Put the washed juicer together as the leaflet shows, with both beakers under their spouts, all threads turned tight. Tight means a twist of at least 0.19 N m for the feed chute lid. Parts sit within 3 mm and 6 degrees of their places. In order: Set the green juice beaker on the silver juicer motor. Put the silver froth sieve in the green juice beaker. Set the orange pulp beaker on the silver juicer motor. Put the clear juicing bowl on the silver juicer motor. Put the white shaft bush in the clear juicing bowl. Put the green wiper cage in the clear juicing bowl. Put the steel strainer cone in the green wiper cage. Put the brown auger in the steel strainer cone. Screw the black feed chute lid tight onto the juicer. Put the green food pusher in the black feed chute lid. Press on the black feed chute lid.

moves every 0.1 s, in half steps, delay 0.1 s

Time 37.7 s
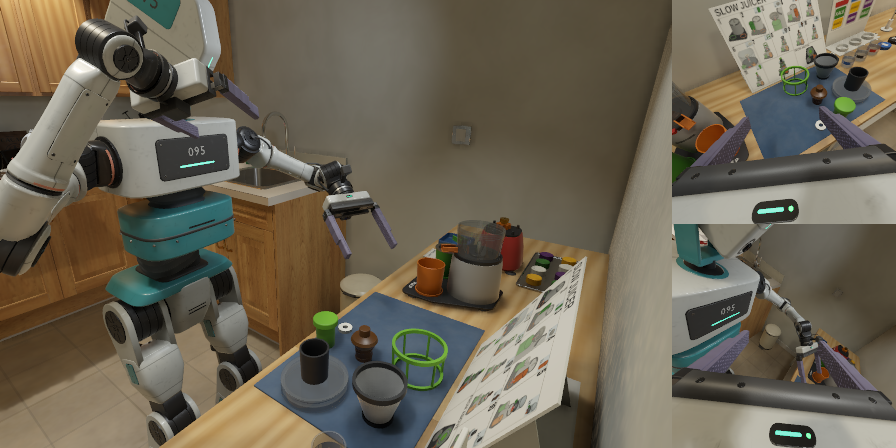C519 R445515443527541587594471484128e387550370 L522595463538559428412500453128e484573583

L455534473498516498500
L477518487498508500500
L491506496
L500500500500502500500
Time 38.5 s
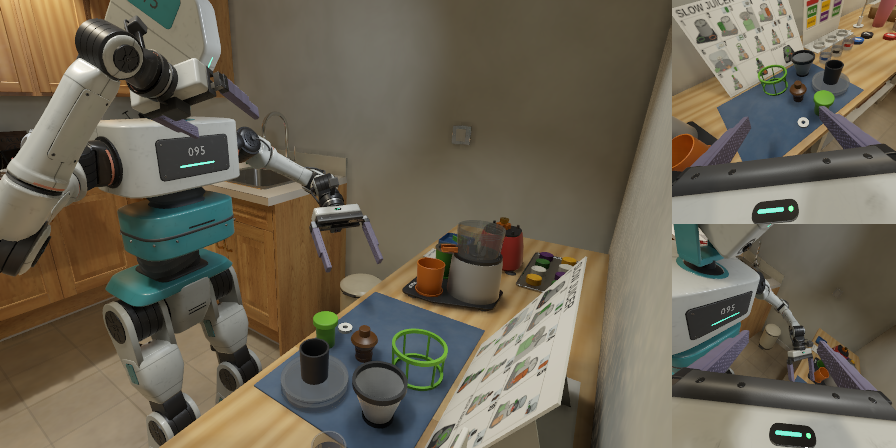C519 R445515443528541587594471484128e387550369 L514601458530557424407500463128e482577582

B521500500
B536500500
B548500500
B556500500
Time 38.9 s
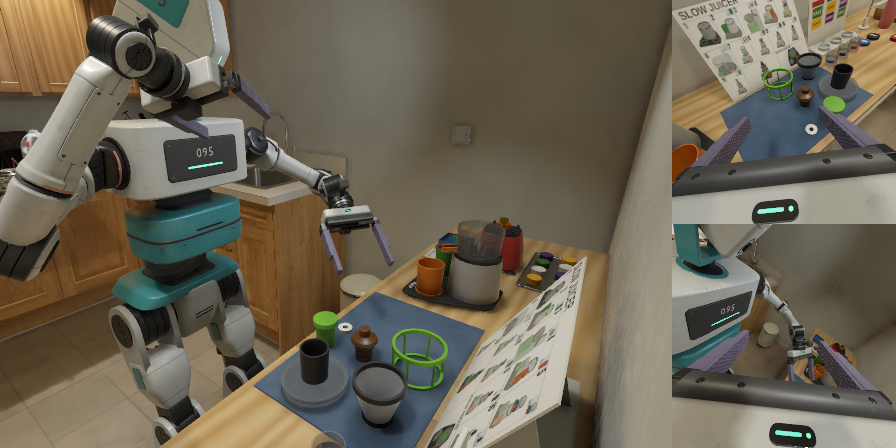C519 R454515438528541587594470484128e394550365 L523601452531557424407500463128e489577578

B559500500
B557500500
B551500500
B542500500
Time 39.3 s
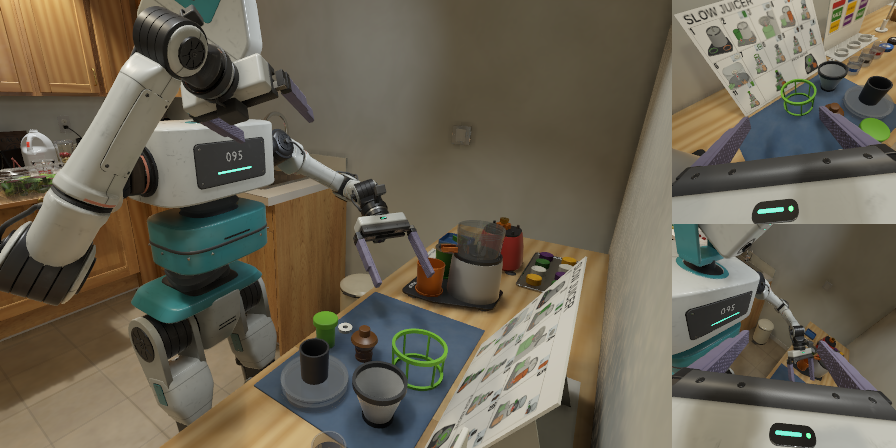C519 R476516423527541587594471484128e415550351 L545601438530558424407500463128e510577564

B530500500
B515500500
hold
hold
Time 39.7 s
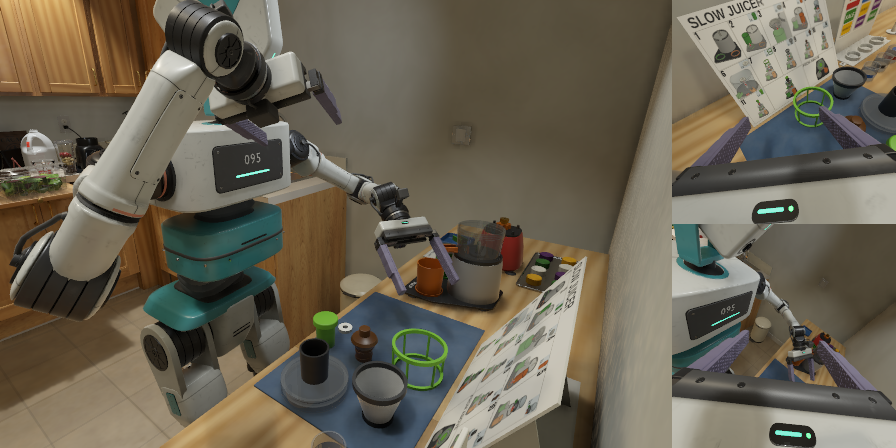C519 R486516417527540587594471484128e427550344 L554602432530558424407500463128e522577557

hold
hold
hold
hold
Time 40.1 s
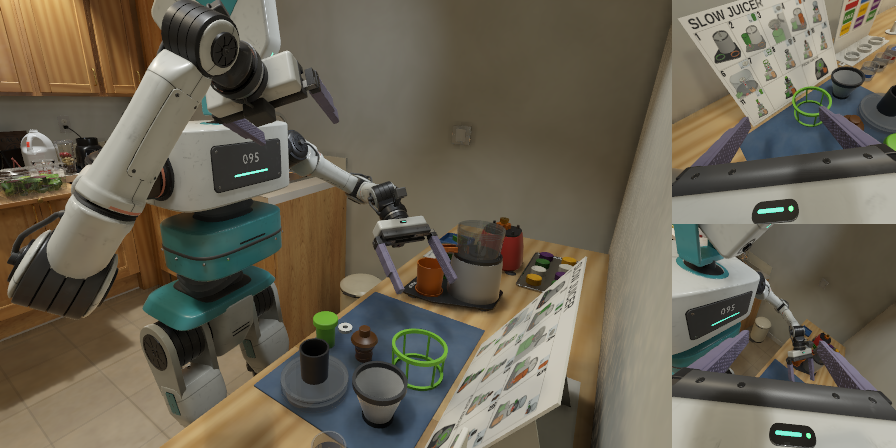C519 R485515418528541587594471484128e426550344 L553601433530557424407500463128e521577557

hold
E494508
E482524
E471538
E472537
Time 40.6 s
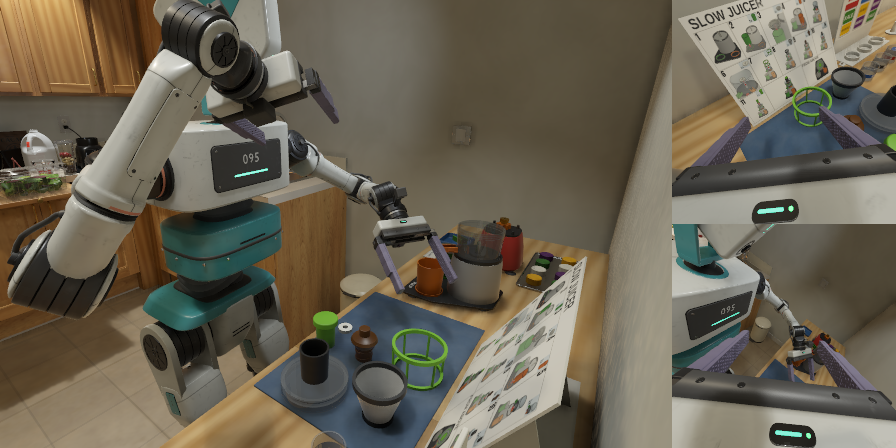C519 R485515418528541587594471484128e426550344 L553601433530557424407500463128e521577557

hold
hold
hold
hold
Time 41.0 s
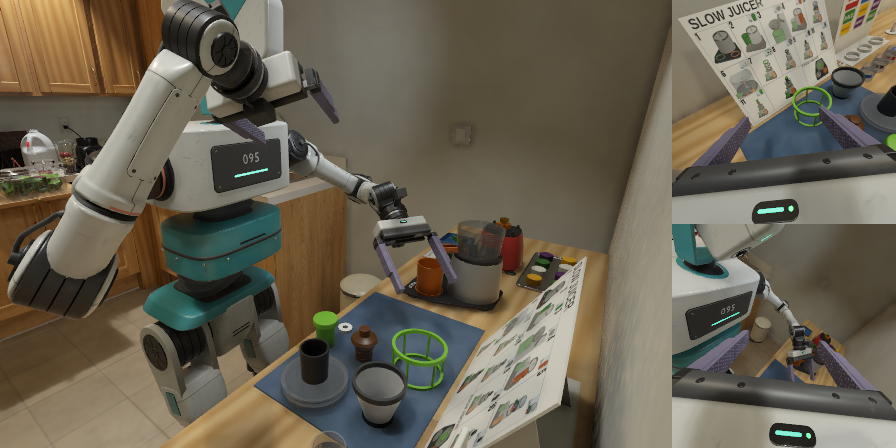C519 R485515418528541587594471484128e427550344 L553601433530557424407500463128e521577557

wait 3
L484498503509504501460
L464496506516508503460
L441496507523512505460
L424500511529514505500
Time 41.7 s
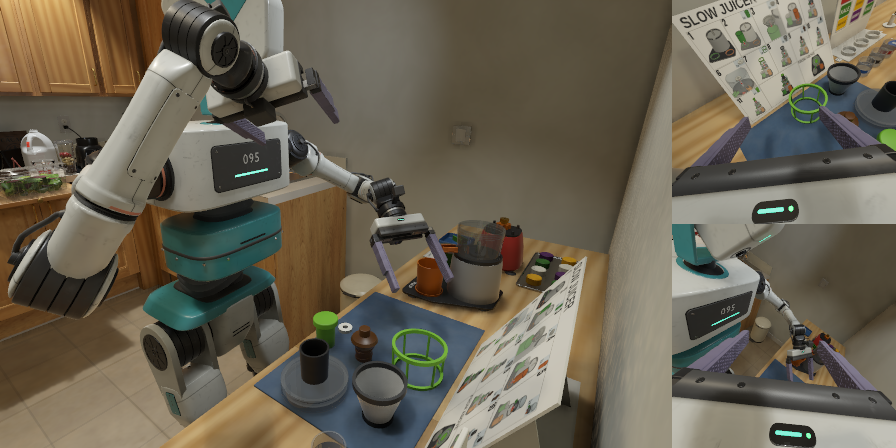C519 R485515418528541587594471484128e426550344 L550601433528562427406501465128e523576556

L416506514531516504460
L418512513532516506462
L422520512532516506500
L425528511534516505500
